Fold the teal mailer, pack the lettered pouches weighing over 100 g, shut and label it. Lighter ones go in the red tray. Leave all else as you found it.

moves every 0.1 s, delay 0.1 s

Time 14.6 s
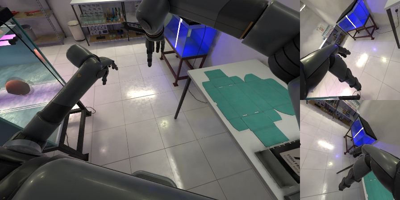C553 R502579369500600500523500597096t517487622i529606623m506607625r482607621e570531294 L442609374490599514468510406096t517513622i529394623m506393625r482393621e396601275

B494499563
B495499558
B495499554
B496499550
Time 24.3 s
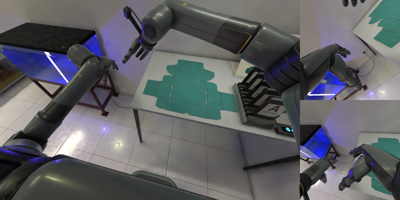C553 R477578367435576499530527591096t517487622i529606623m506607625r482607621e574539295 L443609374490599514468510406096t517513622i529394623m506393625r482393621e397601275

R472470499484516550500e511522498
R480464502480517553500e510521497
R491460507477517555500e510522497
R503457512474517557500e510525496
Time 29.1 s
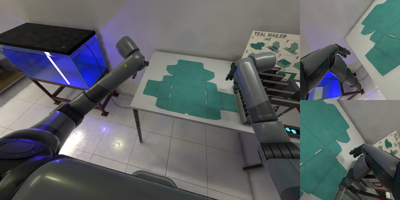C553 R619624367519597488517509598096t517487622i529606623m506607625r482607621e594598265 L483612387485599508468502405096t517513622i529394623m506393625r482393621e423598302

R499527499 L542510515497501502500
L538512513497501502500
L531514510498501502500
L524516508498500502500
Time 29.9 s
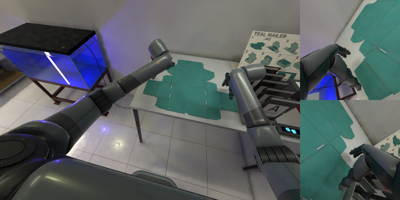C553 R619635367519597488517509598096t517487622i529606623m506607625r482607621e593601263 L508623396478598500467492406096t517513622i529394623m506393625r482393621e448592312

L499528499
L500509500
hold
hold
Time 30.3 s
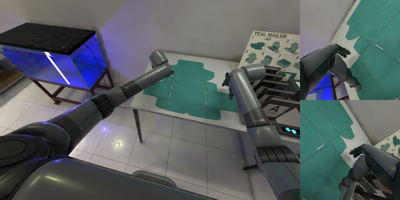C553 R619635367519597488517509598096t517487622i529606623m506607625r482607621e593601263 L509636396477597499466491406096t517513622i529394623m506393625r482393621e449595310

R500514500 L499514499
R500527501 L498527499
R499525501 L499525499
R499513501 L500512501
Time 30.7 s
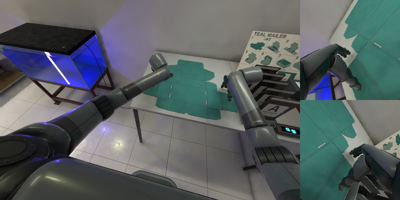C553 R619641368519597488517509598096t517487622i529606623m506607625r482607621e592602263 L509641396477597499466491406096t517513622i529394623m506393625r482393621e450597309

R499505499 L500505500
R500501499 L500501499
R500500500
hold
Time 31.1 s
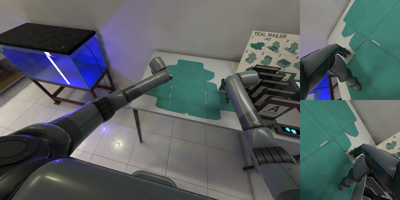C553 R619645368519597488517509598096t517487622i529606623m506607625r482607621e591602263 L509645396477597499466491406096t517513622i529394623m506393625r482393621e450597308

hold
R500501500 L499501500
R500502499 L499502500
R500503499 L499503500
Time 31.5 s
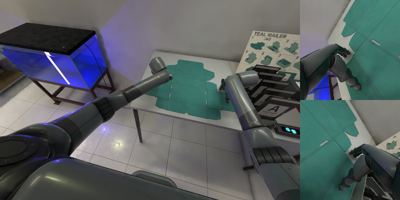C553 R619645368519597488517509598096t517487622i529606623m506607625r482607621e591602263 L509645396477597499466491406096t517513622i529394623m506393625r482393621e450597308

R500503498 L500503498
R498504493 L500503492
R494504487 L498503486
R490503485 L493503485
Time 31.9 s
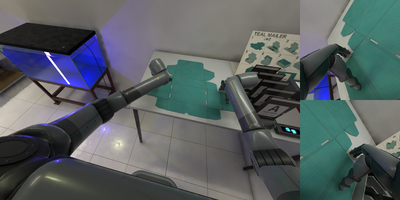C553 R619645366519598489517507598096t517487622i529608623m506608624r482607621e591603261 L509646394478597500467492406096t517513622i529392623m506393625r482393621e449599307

R487503486i500497501 L488503487i500502501
R483504485 L482502487i500503501
R479505482m500498500 L478502484
R474505478i500496502 L473501480i500504501
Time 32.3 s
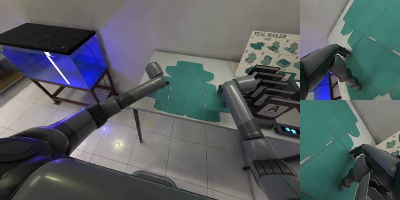C553 R613645360519598490517507598096t517487622i529608623m506608624r482607621e591608255 L503646388478598500466493406096t517513622i529392623m506393624r482393621e442603304

R471506476m500498501 L471500478i500504502
R469506475497499500500i499495502m500498501 L469500477i500504502
R468506474i500496502 L469499476
R469507473 L470499476498500500500
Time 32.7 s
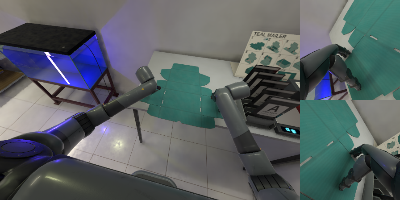C553 R601646351520597491517506598096t517487622i529607623m506608624r482607621e588614246 L491646379478598500466493406096t517513622i529394623m506393625r482393621e430607297

R470507474i500495502 L471499478
R472507476 L474500480
R475507479m500497501 L477501483i500498499
R480507483i499494502 L482502486i500497499
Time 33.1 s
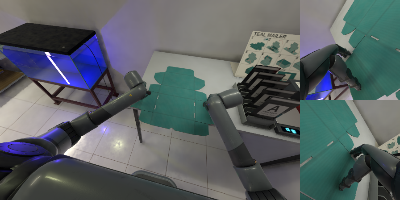C553 R589646341520598491517505598096t517487622i529607623m506608624r482607621e585618237 L479645369478598499466492406096t517513622i529397625m506393625r482393621e418610288

R485507487 L486503490i500496499
R491507492i499494502m500496501 L492502495
Li500498499
R498508497i499493503
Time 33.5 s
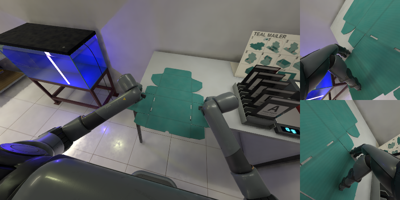C553 R584646338520598491517505598096t517487622i529607623m506608625r482607621e583620233 L474646366478598499466492406096t517513622i529393623m506393625r482393621e412610282

hold
Rm500496501 L500501500i500501500
R498506498 L500502500
Li500502501
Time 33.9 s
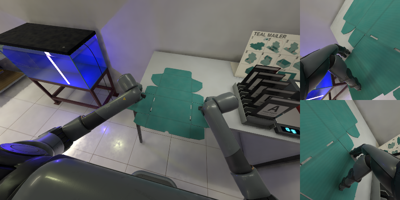C553 R584646337520598491517505598096t517487622i529606624m506608625r482607621e583620233 L474646365478598499466492406096t517513622i529392622m506393625r482393621e412610282

Rm500496501 L500503500i500504502
R500506498m500496500 L501503500
R503505497 L506503500i500503501
R506505496 L511504498
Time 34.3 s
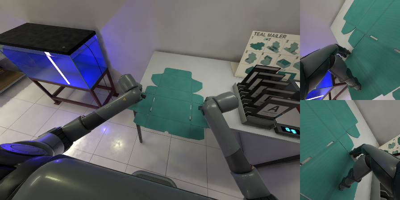C553 R584645337520598491517506598096t517487622i529605624m506605625r482607621e583620233 L475646366478598500466492406096t517513622i529394623m506393625r482393621e412610282

R502504495496499501500m500499500 L505504494499499501500
R497504495495498501500i500496501m500501500 L496504490498498501500
R493504495495497501500 L491504488498498501500
R491504494i500497501m500501500 L489503488498498501500i500501500
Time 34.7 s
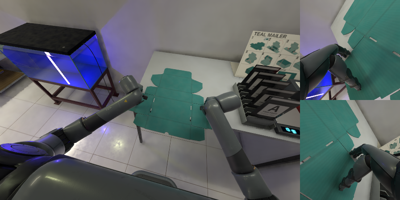C553 R584645336519598489515508599096t517487622i529604624m506605625r482607621e583620233 L475646363478598499468492405096t517513622i529394624m506393624r482393621e413611281

R492505496496498500500m500501500 L491503492
Rm500502500 L495503497
Ri500499500
Ri500501500 Li500499500
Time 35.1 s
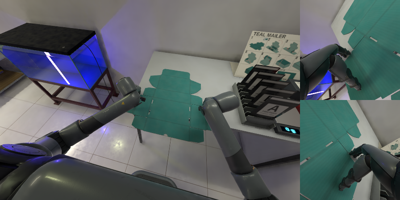C553 R582645335519597488514509599096t517487622i529603624m506606625r482607621e583620233 L473646361478598499469492405096t517513622i529395624m506393625r482393621e411611279

R498503499 L498501499
R496493499499499501500 L497490500497498497500
R492482499502499502500i500501500 L498478502495497493500
R482480496506500503500i500502499 L499477503494495489500
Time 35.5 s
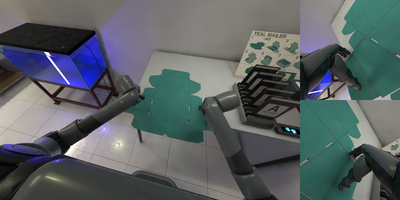C553 R581643335518598489513509599096t517487622i529604624m506607625r482607621e583620233 L472643360481598496471490405096t517513622i529394624m506393625r482393621e410611278

R470487493508501504500 L500484503492494486500
R457493490509501503500 L499489505491494484500
R449495489509501503500i500501500 L499491507491494484500
R446496487509501503500 L499492508491493484500
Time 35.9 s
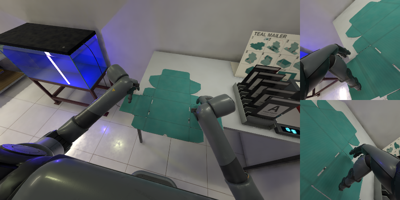C553 R566637332514599501514497599096t517487622i529606623m506607625r482607621e578622229 L473636362503599484476485404096t517513622i529394624m506393625r482393621e411611279

R447497486508500503500 L499492509492493484500
R447498485507500503500 L500493510492493484500
R447498484507501503500 L501494511492494484500
R447498482508501503500e484504485 L501496513492494484500
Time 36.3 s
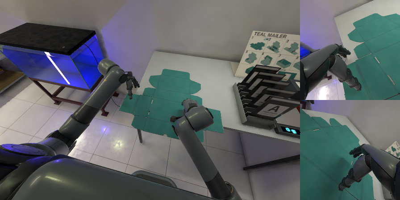C553 R543636326509599513515486598096t517487622i529606623m506607625r482607621e569626222 L474633365528592473481477404096t517513622i529394624m506393625r482393621e415612280

R449499480508500503500 L501496514491493484500
R453502476508500503500 L502497515491493484500
R458506473507500503500 L503497516492493484500
R468515474 L503498517492493484500
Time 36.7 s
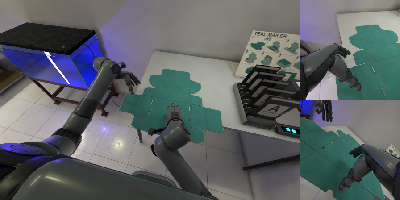C553 R522635317506597525517475595096t517487622i529606623m506607625r482607621e562626214 L475630371552578465484469406096t517513622i529394624m506393625r482393621e419613283

R478523480 L503499517492494484500
R490523492 L504500519492494484500
R499517502 L504501521492493484500
R503509509500500500500 L505501522491493485500
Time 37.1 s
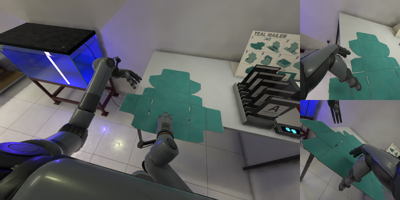C553 R514643311505596526517473595096t517487622i529606624m506607625r482607621e560626207 L477629379572558462484461409096t517513622i529394624m506393625r482393621e424612287

R503503511 L505501523491493485500
R503500514 L506501524492493484500
R503500514e501501513 L506502524492493484500
R503500509 L506502526492493484500
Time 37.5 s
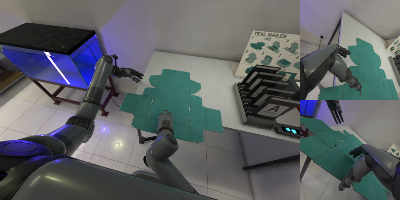C553 R515645316505596526517473595096t517487622i529606624m506607625r482607621e560626210 L480629389587534464482453413096t517513622i529394624m506393625r482393621e430609294

R502498504499500500500 L507503526492494486500
R503489502494500501500e501502513 L505502515495496491500
R505481504489500502500e504502528 L502500505
R512488519486500502500e512499547
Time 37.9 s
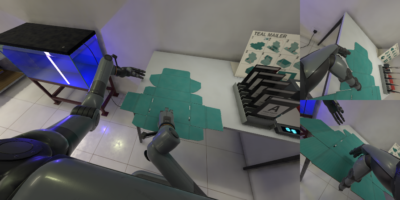C553 R516642318503598521518479596096t517487622i529606624m506607625r482607621e560627214 L482629398594514468479449417096t517513622i529394624m506393625r482393621e436603302

R517497534485500502500e519494558
R514501527490500502500e514494540
Re505497514
R500499500
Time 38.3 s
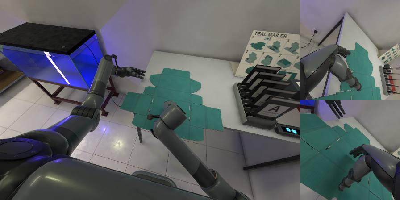C553 R521641327500600504518496598096t517487622i529606624m506607625r482607621e566625233 L482629398594515468480449416096t517513622i529394624m506393625r482393621e436603302

hold
hold
L500501501
R501501501 L500501501
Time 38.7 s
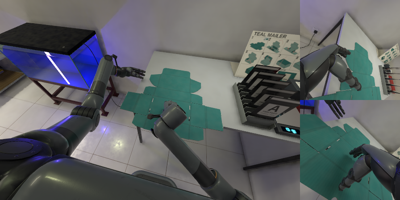C553 R521641328500600504518496598096t517487622i529606624m506607625r482607621e567625234 L483629398594515468480449416096t517513622i529394624m506393625r482393621e436603302

R501501500
R500501500 L500500500
hold
hold
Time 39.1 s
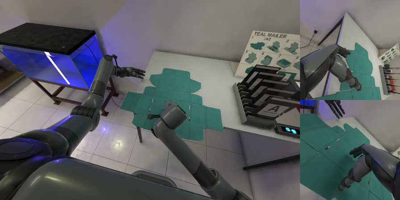C553 R521641328500600504518496598096t517487622i529606624m506607625r482607621e567625234 L482629398594515468480449416096t517513622i529394624m506393625r482393621e436603303

hold
R498507496503501499500 L500501496499498494500
R496513494506502498500 L501501493497496488500
R497514493511502497500 L501502491496495485500
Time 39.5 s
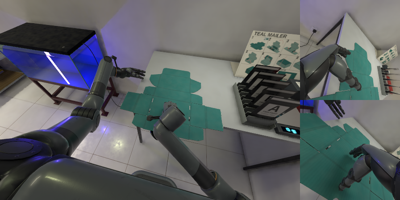C553 R520643327501600507519493598096t517487622i529606624m506607625r482607621e567625233 L482630397595509470479449417096t517513622i529394624m506393625r482393621e436604301

R499510495515501497500 L501501492497496486500
R500508495517500497500 L501501495498497491500
R500507496517500497500
R500508496517500497500
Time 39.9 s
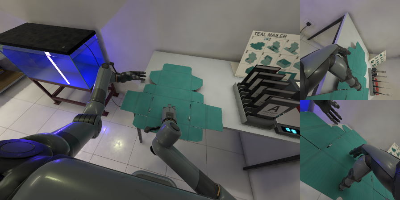C553 R520647326506596528519471594096t517487622i529606624m506607625r482607621e571625225 L483629395597493475475450417096t517513622i529394624m506393625r482393621e437608297

R500508496517499497500 L502500499500500499500
R500505498511499498500 L514498493499499495500
L527495486497498492500
L535494485497498493500e508516480
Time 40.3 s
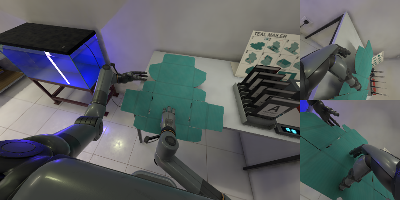C553 R520648325510588546517453587096t517486622i529606624m506607625r482607621e575624219 L487629393596488476473450418096t517513622i529394624m506393625r482393621e439610295

L536494488499499496500e504511485
L536496490e501507490
R500500501499500500500 L534497491e498504493
R499499503494500501500t500501500 L521496492501501500500e496501497
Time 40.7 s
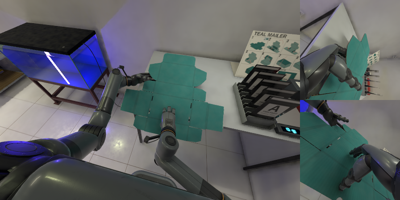C553 R520648325509589545517454587096t517486622i529606624m506607625r482607621e575624219 L502626388596482478472450418096t517513622i529394624m506393625r482393621e441615288

R498497506488500502500 L506495494502503500500e496500499
R497496508485499503500e491503517 L498495495502503499500
R497497508484499503500 L497495496502503499500
R498499508484499503500 L497495496503503500500
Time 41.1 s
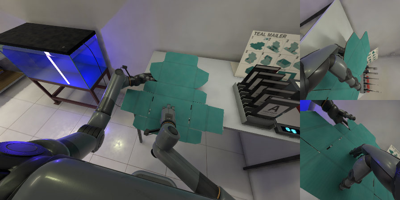C553 R519647328506595530518469593096t517488622i529606624m506606624r482607621e572625224 L506624385595482474468452418096t517513622i529394623m506393625r482393621e440616288

R498501509483498503500 L497495496503504500500
R497503509482498503500m500502501 L497495496502504500500
R497505509483498503500m500504501e495497527 L498496497502503499500
R497507506488498502500m500505501e501496520 L499498499
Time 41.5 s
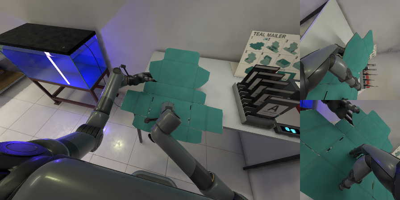C553 R519645331502599510518490598096t517488622i529606624m506603624r482607621e566625233 L504622383593483468464455418096t517513622i529393623m506393625r482393621e438615289

Rm500507501
hold
Rm500508500 Li500502501
Rm500508500
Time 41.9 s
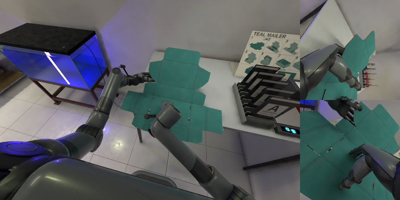C553 R518645331502600505518495598096t517488622i529606624m506604625r482607621e566624238 L504621383593483468463456418096t517513622i529393623m506393625r482393621e438615288

Rm500509500
hold
R500508501496499501500m500509499
R500510501 Li500502501
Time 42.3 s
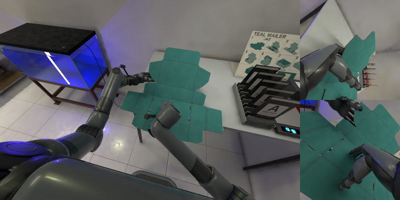C553 R518645331501600505517495598096t517488622i529606624m506607625r482607621e566624237 L504621383593483468463456418096t517513622i529393623m506393625r482393621e438615288

R500512501
R501513501
R501512500m500502500
R501513500
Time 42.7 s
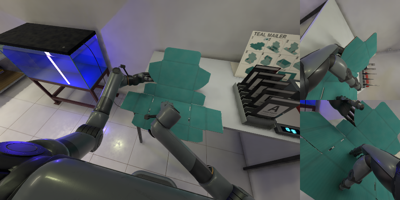C553 R518646331501600505517495598096t517487622i529606624m506612624r482607621e567624237 L504621383593482468463456418096t517513622i529395624m506393625r482393621e438615288

R501514500m500499501
R501514500m500498501
R501515500m500497502
Rm500496502
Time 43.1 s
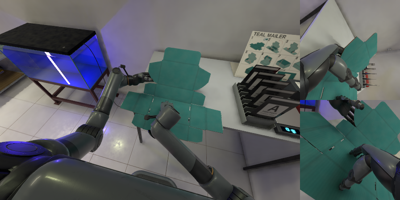C553 R518647331501600506517494598096t517487621i529606624m506612623r482607621e567625237 L504621383593483468463456418096t517513622i529395624m506393625r482393621e438615288

Rm500496502
Rm500495503 Li500499500
Rm500494503
Rt500502500m500493503
R501516499t501502500i500501500m500492503
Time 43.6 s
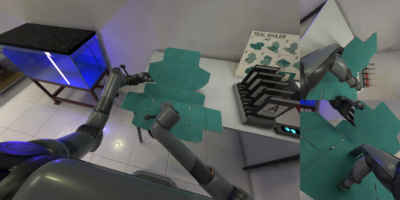C553 R518647332501600506517494598096t517487621i529606624m506612623r482607621e567625237 L504621383593483468463456418096t517513622i529393623m506393625r482393621e438615289

Rt501503501m500491503
Rt501504501m500490503 Li500502501
R502517499t501505501m500489503
Rt501507502
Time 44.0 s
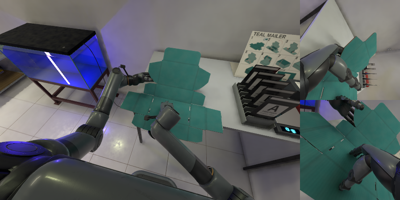C553 R518647332501600507517493598096t517487621i529606624m506612623r482607621e567625237 L504621383593483468463456418096t517513622i529393623m506393625r482393621e438615289

Rm500488504
Rm500487504
Rt501505501m500486504
Rt501504501m500485504
Rm500484504
Ri500502499
R501517499m500483504 Li500502501
Rm500482504
Rt500504501m500482504
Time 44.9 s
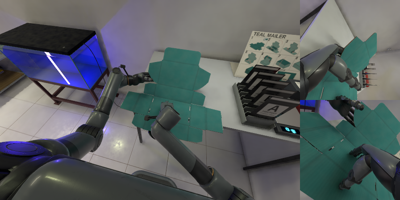C553 R518647332501600507517493598096t517488622i529604624m506611624r482607621e567625237 L504621383593483468463456418096t517513622i529394624m506393625r482393621e438615289

Ri500504499m500481504
hold
Rm500480504
Ri500499500m500480503
Rm500479503
hold
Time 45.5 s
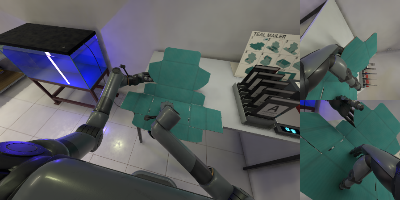C553 R518647332501600507517492598096t517488622i529606623m506610624r482607621e567625237 L504621383593483468463456418096t517513622i529394624m506393625r482393621e438615288

Rm500478503
Rm500478503 Li500501500
Rm500477503
hold
Rt500503500
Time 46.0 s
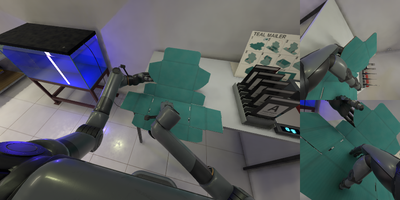C553 R518647332501600507517493598096t517489622i529606623m506609624r482607621e567625237 L504621383593483468463456418096t517513622i529394623m506393625r482393621e438615288

Rm500476503
hold
Li500502501
Rm500475503
Li500502500
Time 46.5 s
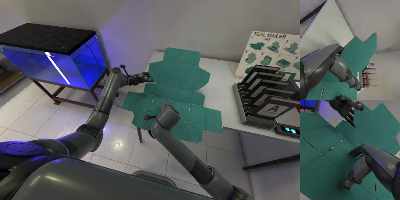C553 R518647332501600507517493598096t517489621i529606623m506609624r482607621e567625237 L504621383593483468463456418096t517513622i529394623m506393625r482393621e438615288

Rm500474502
Li500502500
Li500503501
Rt499503501m500474503 Li500505502
Li499506502
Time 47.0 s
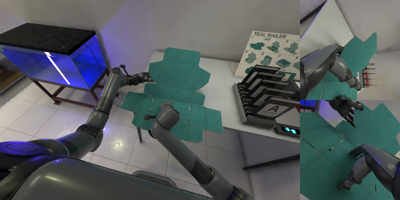C553 R518647332501600507517493598096t517489621i529606623m506608624r482607621e567625237 L504621383593483468463456418096t517513622i529395623m506393625r482393621e438615288

Rm500474503 L500500499501501500500i499507502
L498494487506506500500i499507502
Rm500474502 L496489476511511499500i499507502
L495490478514513499500i499507502
